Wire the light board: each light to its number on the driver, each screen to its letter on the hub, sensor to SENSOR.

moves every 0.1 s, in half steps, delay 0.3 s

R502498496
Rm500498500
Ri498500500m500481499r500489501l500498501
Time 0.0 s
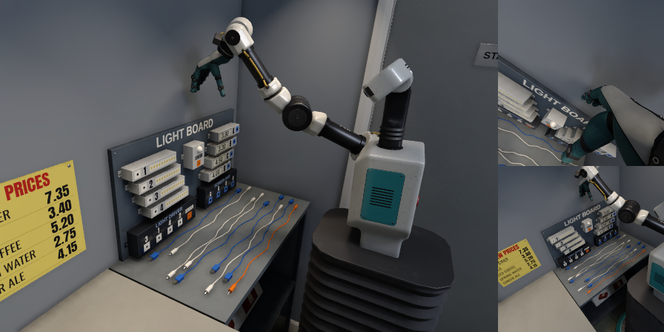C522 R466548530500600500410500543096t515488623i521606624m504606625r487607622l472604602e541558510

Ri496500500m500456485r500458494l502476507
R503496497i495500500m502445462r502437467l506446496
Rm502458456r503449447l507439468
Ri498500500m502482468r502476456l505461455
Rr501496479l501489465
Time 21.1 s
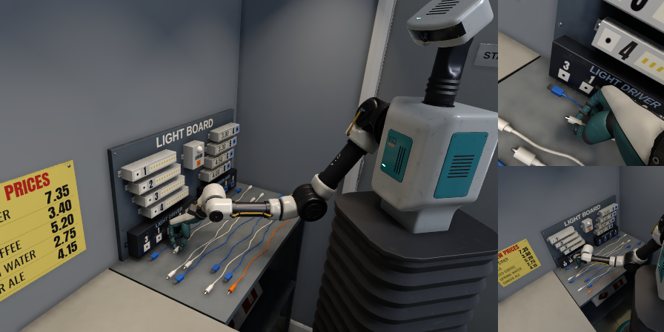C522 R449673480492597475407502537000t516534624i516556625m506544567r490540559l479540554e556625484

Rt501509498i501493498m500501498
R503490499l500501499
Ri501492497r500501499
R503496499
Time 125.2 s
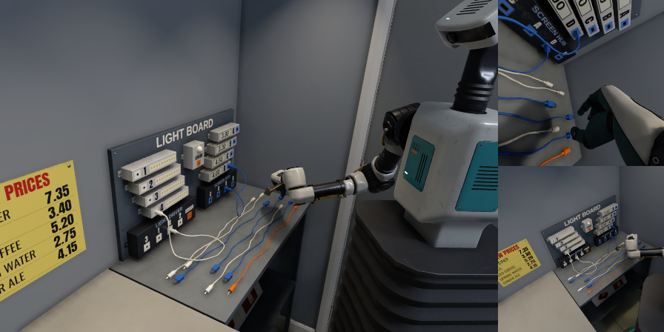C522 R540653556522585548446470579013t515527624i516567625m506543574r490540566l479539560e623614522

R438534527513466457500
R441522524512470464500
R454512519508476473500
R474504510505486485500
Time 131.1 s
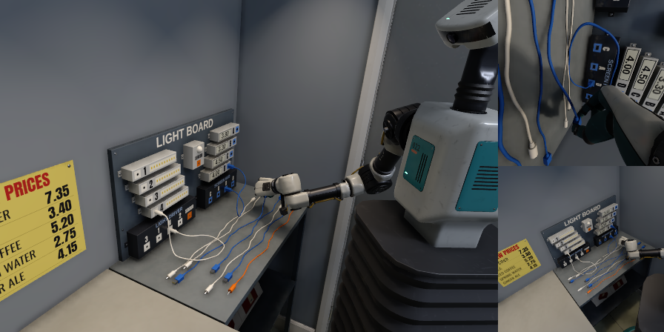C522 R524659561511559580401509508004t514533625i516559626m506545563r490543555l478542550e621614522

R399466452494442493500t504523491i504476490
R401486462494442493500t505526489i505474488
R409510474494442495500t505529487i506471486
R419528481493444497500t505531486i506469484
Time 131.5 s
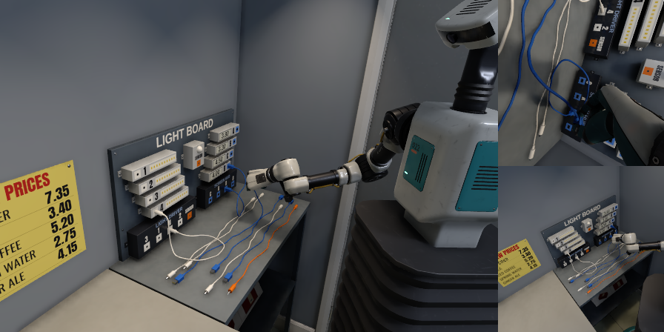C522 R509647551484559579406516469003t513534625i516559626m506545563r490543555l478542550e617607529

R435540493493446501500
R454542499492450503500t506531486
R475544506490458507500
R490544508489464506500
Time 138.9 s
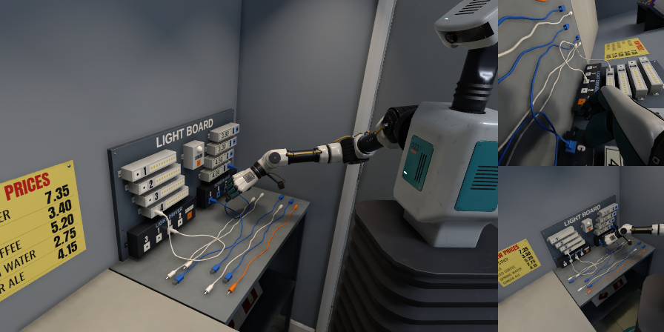C522 R491653536445580522451490414013t516527624i515567625m507543574r490540566l479539560e605595539

R492492380456530476500
R484492383456532476500
R480492384458532477500
R479494385460534478500
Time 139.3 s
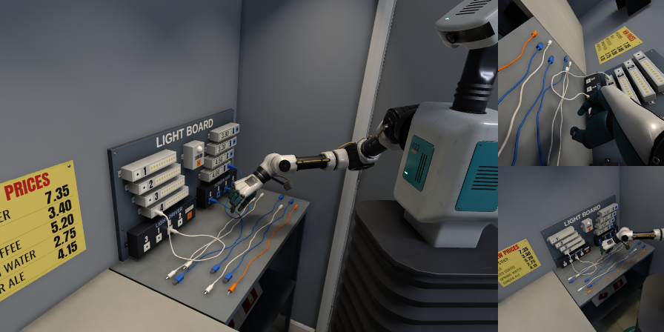C522 R497652511463593503435477428013t516527624i515567625m507543574r490540566l479539560e607602534

R476498386460536476500
R475500390460536476500
R472502391461536474500
R471508395463538475500
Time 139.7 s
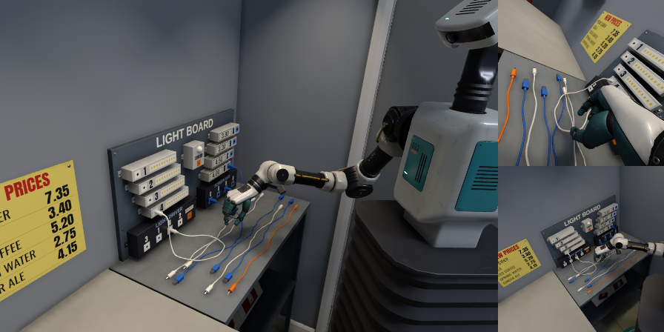C522 R493652488476595482418470452013t516527624i515567625m507543574r490540566l479539560e603620514

R465516401466538474500
R461530417468540474500
R453542435471544476500
R439550455477548479500
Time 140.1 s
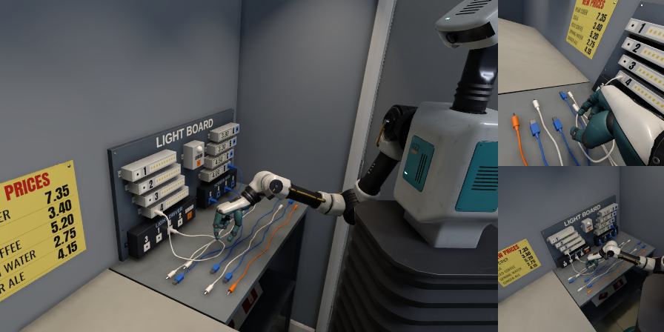C522 R488652466485591462405476481013t516527624i515567625m507543574r490540566l479539560e596631488

R424548475481550483500
R417538494486548487500
R427524507489542491500
R451510511494528495500
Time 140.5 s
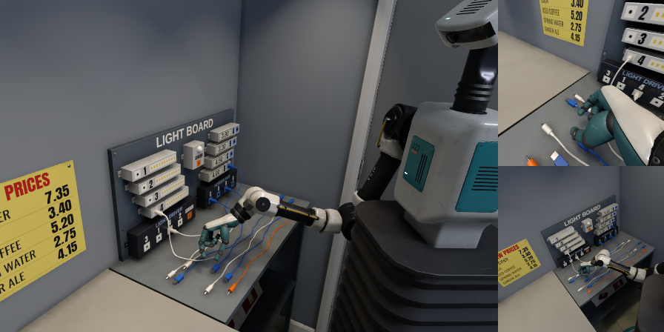C522 R478660452486584448401492513013t516527624i515567625m507543574r490540566l479539560e588631469

R479502508498514499500
R497498503
hold
hold
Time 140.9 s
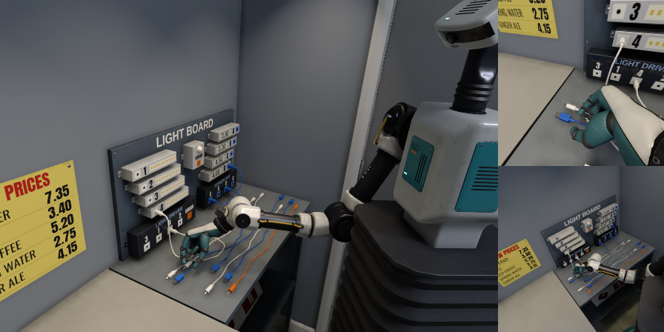C522 R464666452478581445408502540013t516527624i515567625m507543574r490540566l479539560e578627463

hold
hold
hold
R502498501
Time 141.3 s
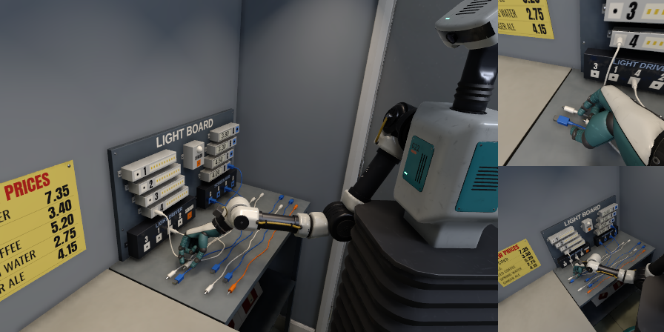C522 R463666453476581446409501542013t516527624i515567625m507543574r490540566l479539560e577627462

hold
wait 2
R492504479501502498500
R482510461
R480520456500502500500
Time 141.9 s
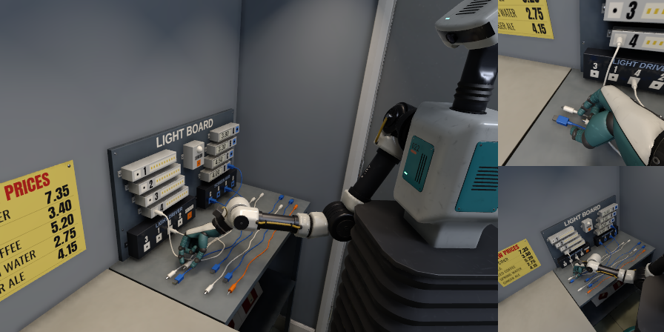C522 R463666453476581446409501542013t516527624i515567625m507543574r490540566l479539560e577627463

R487528470500502500500
R495528482
R499520493
R501510498
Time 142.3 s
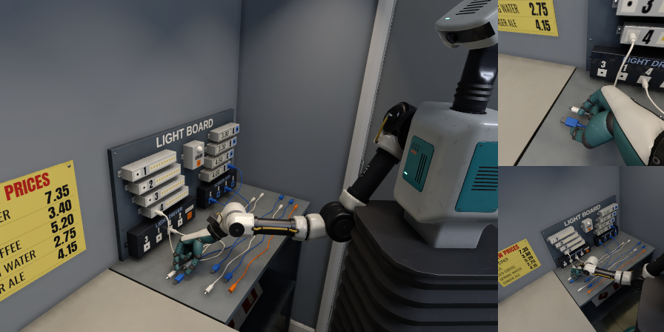C522 R460670447476581446410502543013t516527624i515567625m507543574r490540566l479539560e574625459

R503504499
Rt499500500i499502500
hold
Rt499499500
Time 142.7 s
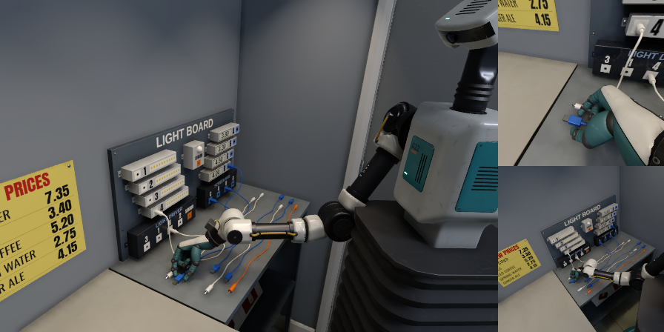C522 R459673446476581446410502543012t516527624i516565625m507543574r490540566l479539560e572624457

Rt499504500i499497500
hold
Rt500505500i500497500
Rt500504500i501496500
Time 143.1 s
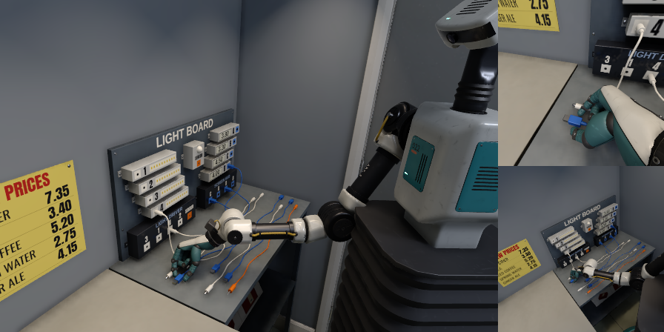C522 R459673446476581446410502543012t515527624i515566625m507543574r490540566l479539560e572624458

Rt500504500
Rt499504500i500496500
Rt499505500i500496500
Rt499506498i500494498
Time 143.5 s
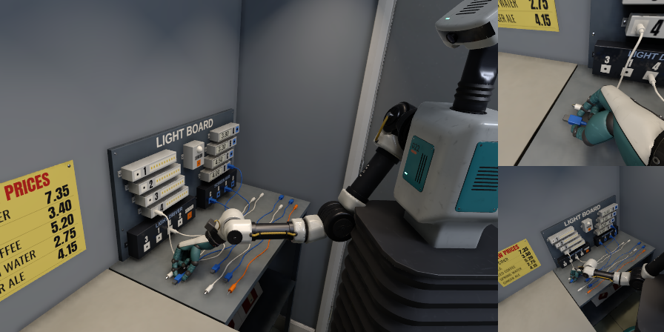C522 R459673446476581446410502543006t516532624i516563625m507543574r490540566l479539560e572624458

Rt501517494i503483494m500500498r500501498l500500498
Rt502527488i505474488m500500497r500500497
Rt502530486i505472486m500500497l501500497
Ri505471486m500500497r500500497
Rm500500497r500500497l501501497
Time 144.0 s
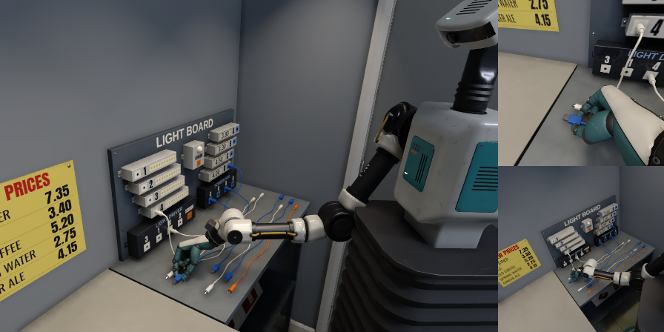C522 R459673446476581446410502543003t516534624i516560625m507544573r490540566l479539559e572624458

Rm500500497r500500497
R503498497m500500497r500500497l500500498
R503490497m500500497r500500497l500500498
R503478497
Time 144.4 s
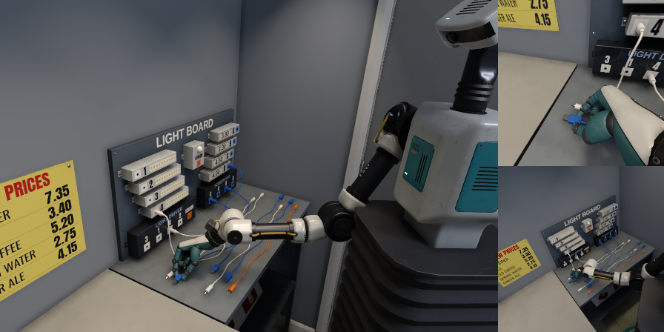C522 R459673446476581446410502543001t516536624i517560625m507544569r490540562l479539556e572624458

R503464499t502521492i503478491m500500497r500501498l500501498
R503464499t502513496i502485495m500500497r500501498l500501498
Rt502512496i501486495
Rm500501498r499501499l500501499
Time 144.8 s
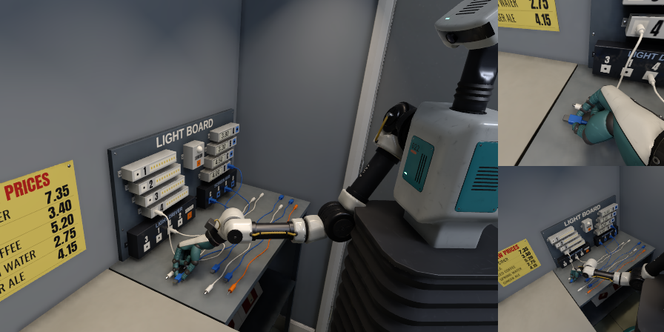C522 R459672446476581446410502543001t515536624i517560625m507544566r490540558l479540553e573624457

R501496498
hold
Rr500502499
hold
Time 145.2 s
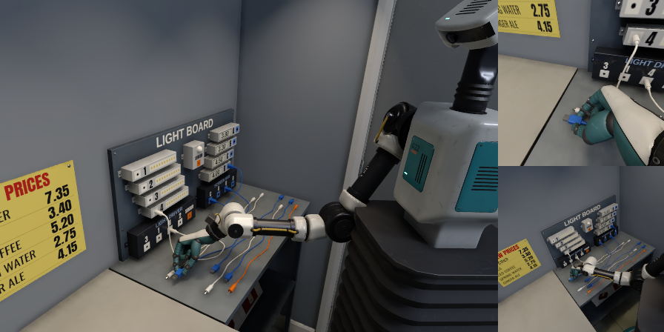C522 R459668446476581446410502543003t516535624i516560625m507544563r490541557l478541551e573625457

hold
hold
R503496497
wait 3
R526490501495488502500
R551482503490474502500
R579474509485462504500t502515495i503485494
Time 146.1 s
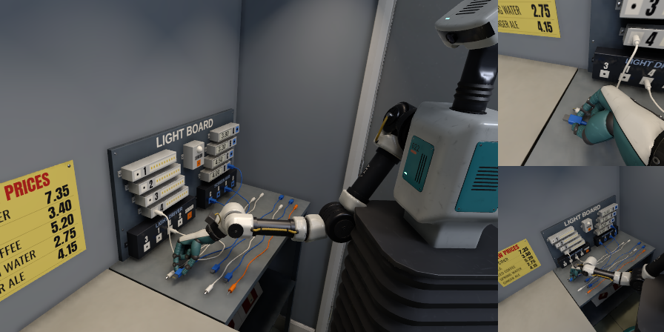C522 R459668446476581446410502543003t516535624i516560625m507545562r490543556l478542551e573625457

R595466514482458505500t502518494i503482493
R604464527483466503500t502521492i504479492
R603464540488478503500t502524490i504477490
R596468554490494502500t503527488i505474488
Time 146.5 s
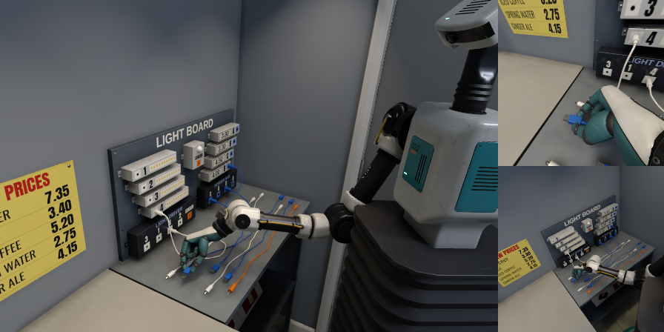C522 R467665446483578439405503530003t516535624i516560625m507545562r490543556l478542551e579628462

R590470564493506501500t504529487i503471486
R581470574496516498500
R573466581501524498500t506529487
R562462587503532497500
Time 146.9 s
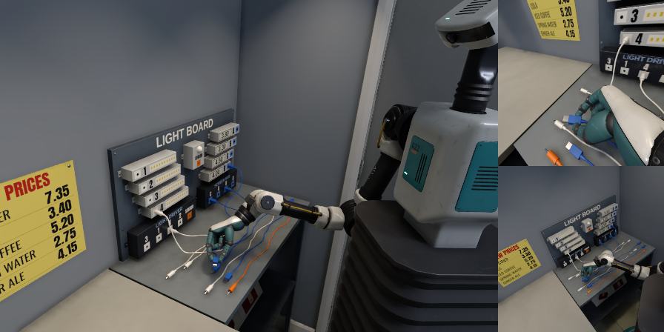C522 R487659453491572431401502515002t514536624i518560625m507545562r490543556l478542551e596633479

R552460589505538498500
R544458592506542496500
R537458593508546497500
R525458597509548495500
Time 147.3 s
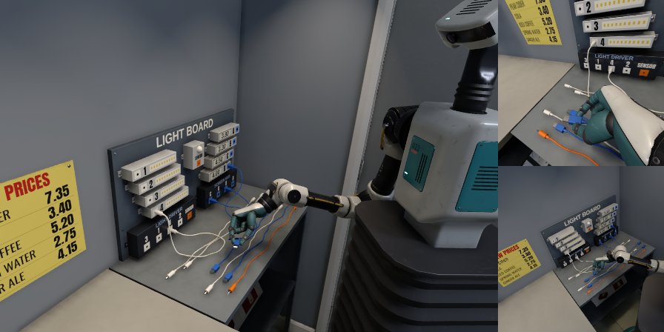C522 R502653469481571433405503530002t515536624i517560625m507545562r490543556l478542551e614630496

R512460600512552492500
R499464605514554489500
R491466608514558489500
R491468612514560489500
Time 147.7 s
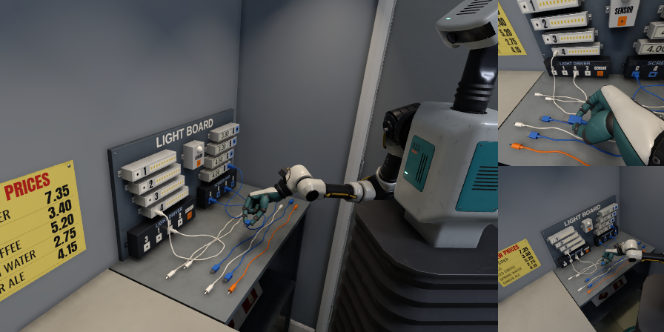C522 R509645488464575444418503557002t515535624i517560625m507545562r490543556l478542551e626619514

R494468616516562490500
R500470616515560491500
R507472615514560493500
R515478618514562493500t507529487
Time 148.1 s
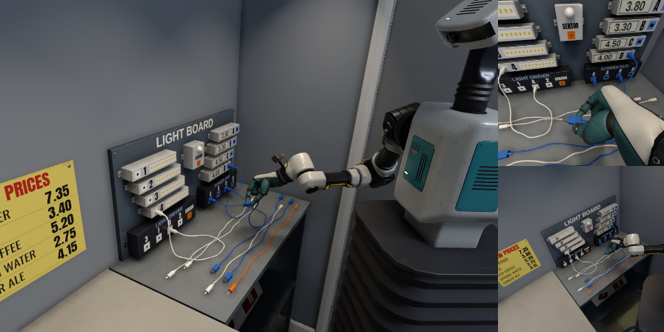C522 R509638509453582466444502583002t515535624i517560625m507545562r490543556l478542551e623609527

R518482622515562496500
R519484625514562498500
R514482629513560499500
R498478631508554501500t502529487i505472486
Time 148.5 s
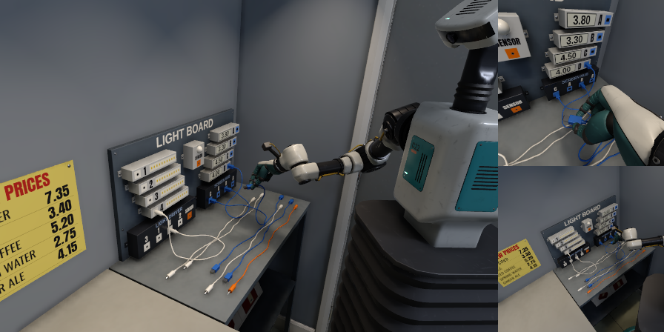C522 R510634533449586493481497598002t516535624i517560625m507545562r490543556l478542551e617600535

R479476629504546506500
R456472623499540513500
R438474613494534517500t500528487
R431478590493524516500
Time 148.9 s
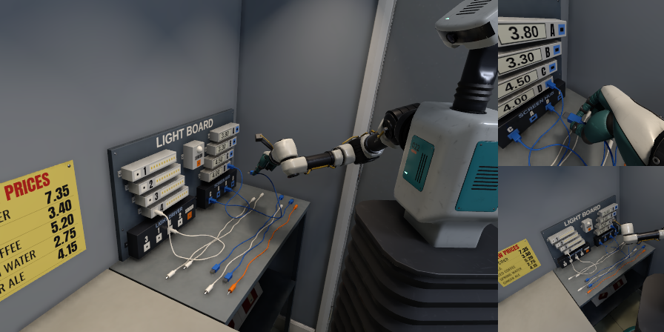C522 R513631559452586519519489598002t520535624i516560625m507545562r490543556l478542551e611594539

R435484567494516513500
R450490539497508507500
R466496518
R483498503t499528487
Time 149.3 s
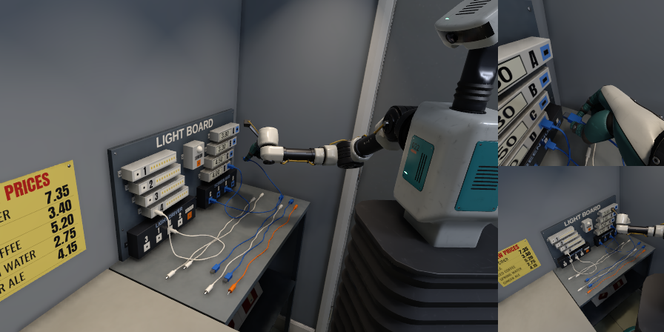C522 R503626582449582527542495591002t520536624i516560625m507545562r490543556l478542551e596600534

Rt497521492i504478491
Rt496513496i502486495l500501499
Rt497512496
hold
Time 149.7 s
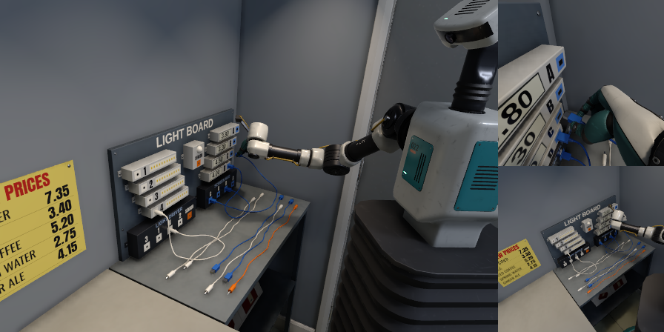C522 R495625588448581528545498589002t519536624i516560625m507545562r490543556l478542551e586603528

Rt501514495i502486495
hold
hold
hold
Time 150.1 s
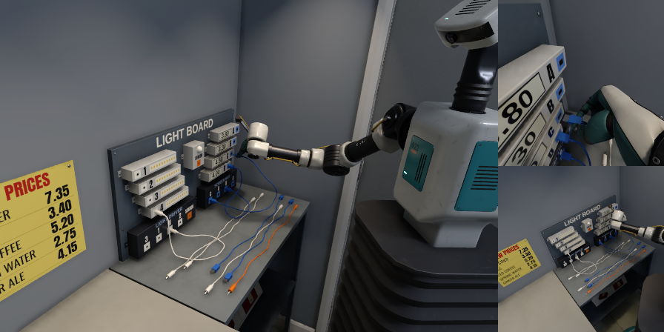C522 R495625588448580528545498589003t515534624i516560625m507545562r490543555l478542550e586603528

hold
hold
hold
hold
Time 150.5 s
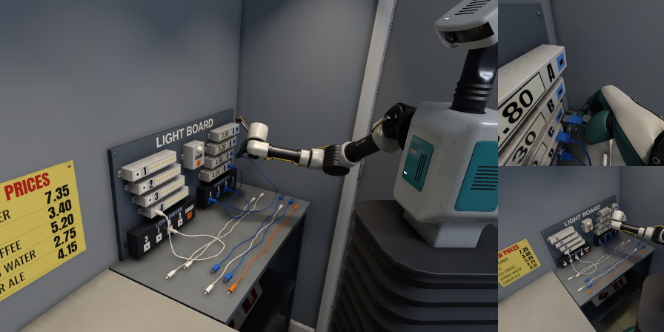C522 R495625588448580528545498589003t515534624i516560625m507545562r490543555l478542550e586603528

hold
R496496498498502499500
R493496501496502498500
R490496502
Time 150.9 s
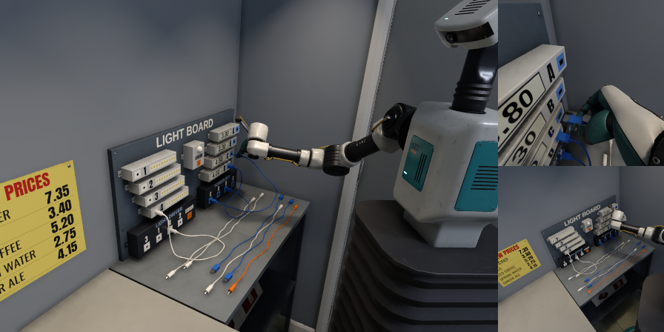C522 R495625588448580528545498589003t515534624i516560625m507545562r490543555l478542550e586603528

R489496504
R492496503
R492496503
R493496501
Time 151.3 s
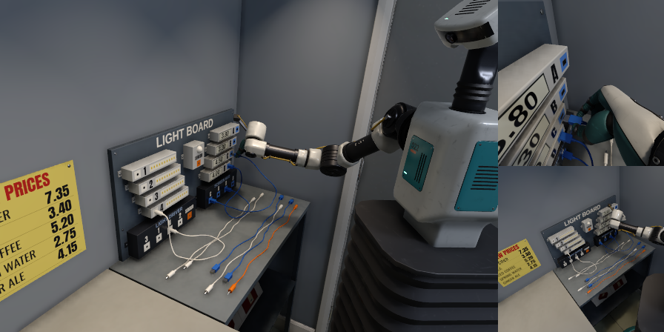C522 R494625588448581527545499589003t515534624i516560625m507545562r490543555l478542550e583603527

R494496499
Rt503515495i503485494l500499501
R496496498t503518494i503482493
Rt503521492i504479491
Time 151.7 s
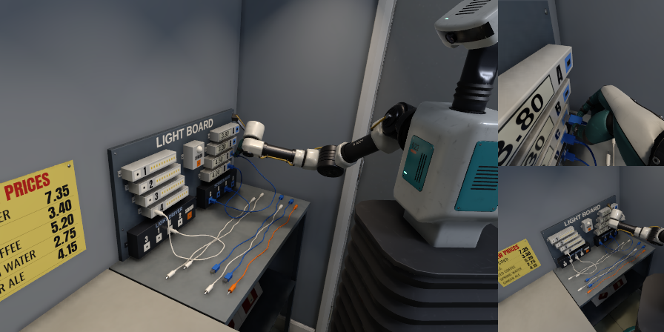C522 R492625589449581527546499589003t515535624i516560625m507545562r490543555l478542550e580603526

Rt503524491i504476490
Rt504526489i505474488
Rt504528487i504471485
Ri503470485
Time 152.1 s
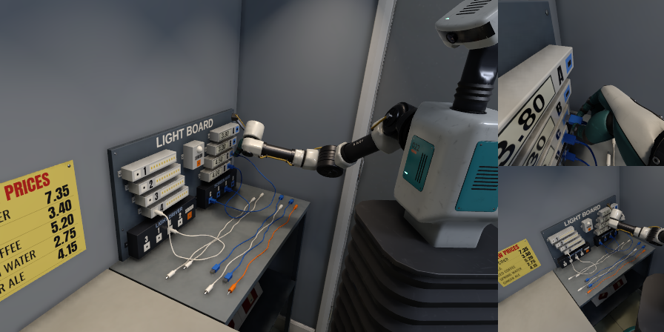C522 R492625589449581527546499589002t515535624i516560625m507545562r490543556l478542551e579603525

hold
Ri506471486
hold
hold
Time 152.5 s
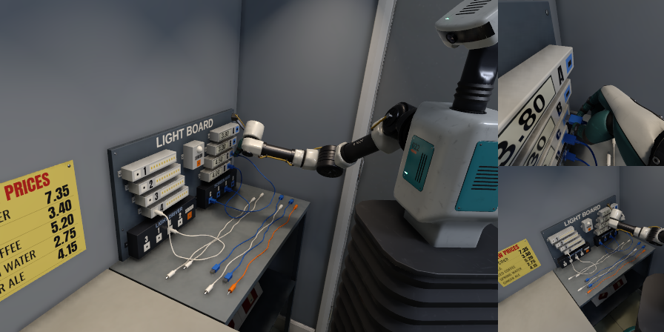C522 R492625589449581527546499589002t515536624i516560625m507545562r490543556l478542551e579603525

hold
R492498499t505532485i507468483
R487498501t506534483i508465481
R482498501t506535482
R480498500i508465480
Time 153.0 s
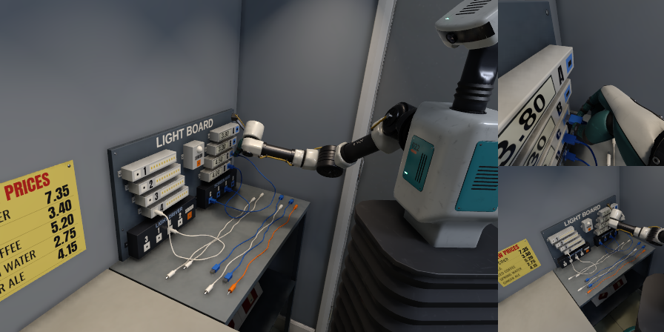C522 R492625589449581527546499589002t515536624i516560625m507545562r490543556l478542551e579603525

R480498500
R478498501
R476498500
R474500499t506535482i507465481
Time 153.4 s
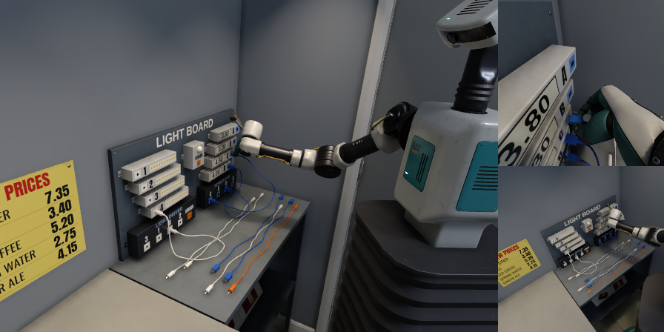C522 R491625590449582527546499589001t514536624i516560625m507545562r490543556l478542551e576603523

hold
R482498496501498503500
hold
hold
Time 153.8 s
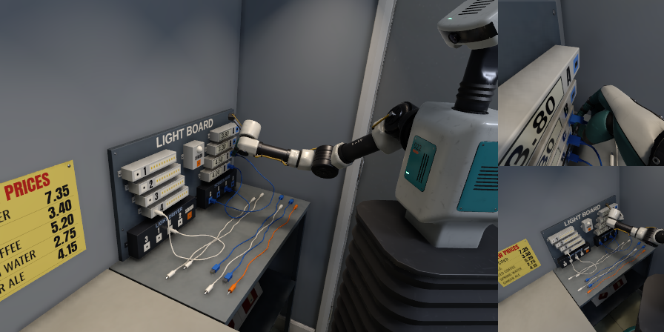C522 R489625590450582527547499589001t513537623i515561625m507545562r490543556l478542551e574603522

R492498494t506526488i506471487
R500498491t502509497i502490497
R500498491t500499500i500501500
R500498491t500496500i500502500
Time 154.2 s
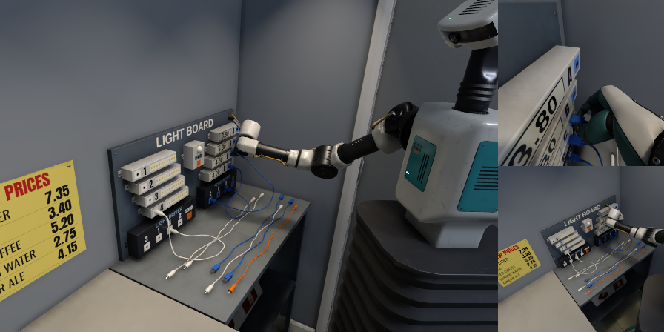C522 R489625590449582528547499588000t512538623i515561625m507545562r490543556l478542551e573603521

R502494490t500494500i500503499
R509490491t501491501i500502499m500499505r500498504l501499504
R521480487i500501499m499500507l501499503
R533470484t502495501m499501507r500498507l501498506
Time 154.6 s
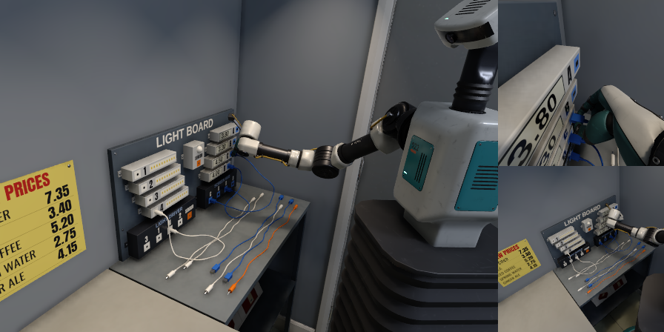C522 R489625590448581528546499589004t512537623i515566626m507545562r490543556l478542551e575603523

R541464481m500500503r500500504l500500503
R544462480i500497500m500500502r500500504l500500503
R531472485m500500502r500500502l500500502
Rm500500502r500500502
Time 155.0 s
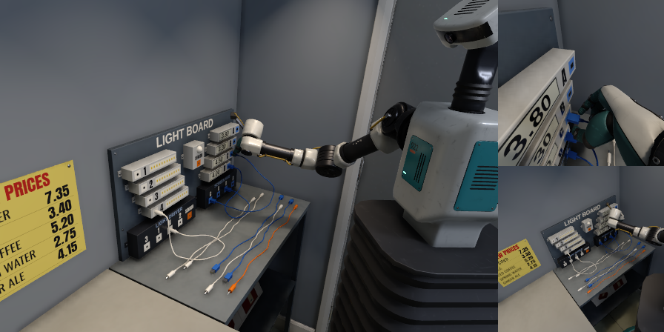C522 R492622587448581527546499589013t514528624i515569625m506544568r490541560l478540555e580603526

Rm500500502r500500502
Rm500500502l501500501
Rm500500502r500499501
R510498487502498496500t501502500i501498500m500500502
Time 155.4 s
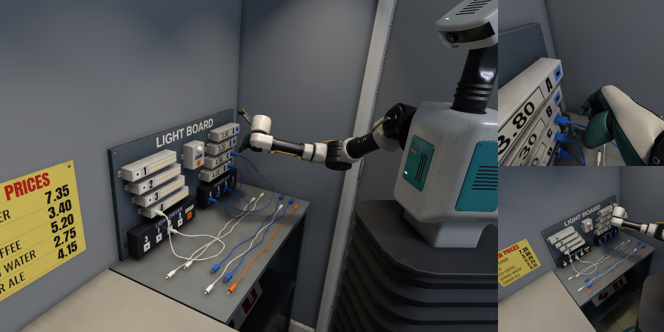C522 R498618585448581527546499589013t515527624i515567625m506544571r490541564l478540558e588599532

R526498468505494489500t501511498i501490498m500499500r500500499l500500499
R544498445509488480500t501505499i501496499m500500501r499500500l500499500
R560500426512484473500t501513497i501488497m500500498r500500498l500500498
R565502413511480470500t500494501i499505501m500500502r500500501l500500501
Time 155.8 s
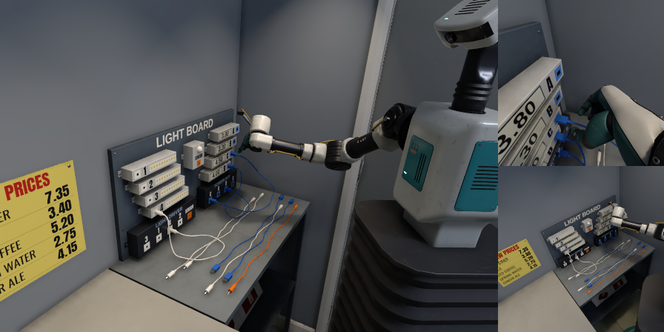C522 R498618584449581527545499589013t515528624i515566625m506544573r490540566l479540559e588599532

R562502405509476471500i499506502
R551500402504474476500t499491502
R539502395500472480500
R523504390495468487500
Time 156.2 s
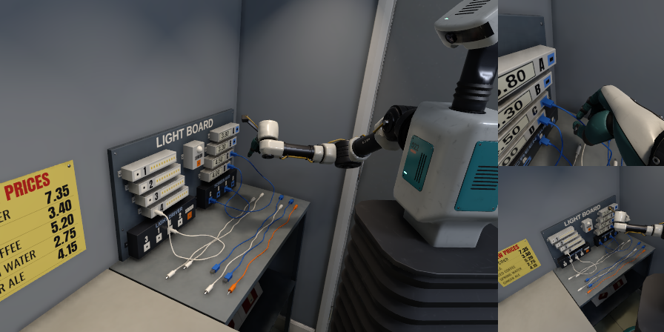C522 R509619572460587529535486593000t516537622i516557623m507544572r490540565l478539558e598598536

R513506388491466491500
R505508397488466492500
R497514418488470492500
R491514446492478494500
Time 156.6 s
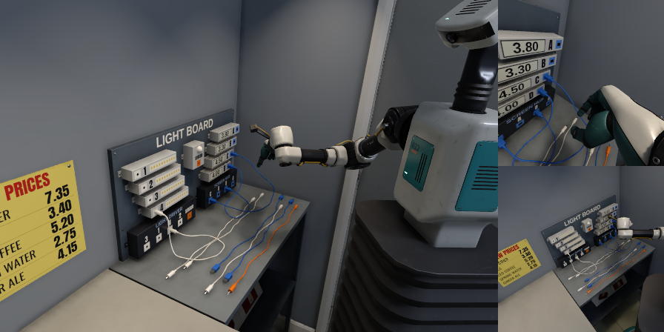C522 R517620552466591523515482597011t515528624i515565626m507544575r490540566l478539560e605600535

R493508473
hold
hold
hold
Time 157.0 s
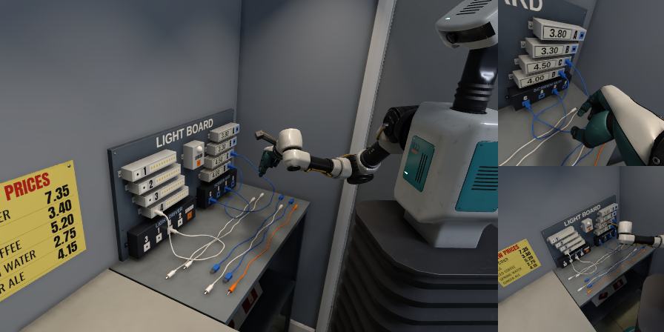C522 R517622535467594509495488599011t515528624i515565626m507544575r490540566l478539560e606611526

hold
hold
R498498495
hold
hold
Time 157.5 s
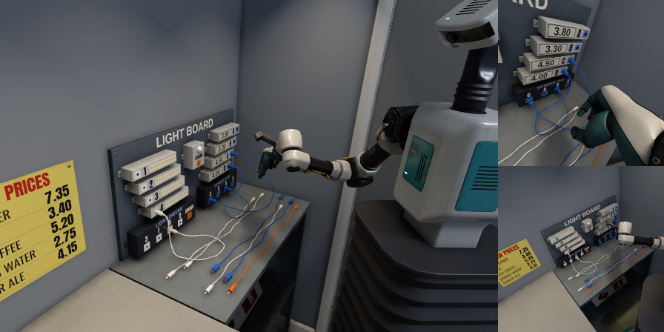C522 R517623535468594509494489599011t515528624i515565626m507544575r490540566l478539560e605612525

R499498497
hold
hold
B500500503
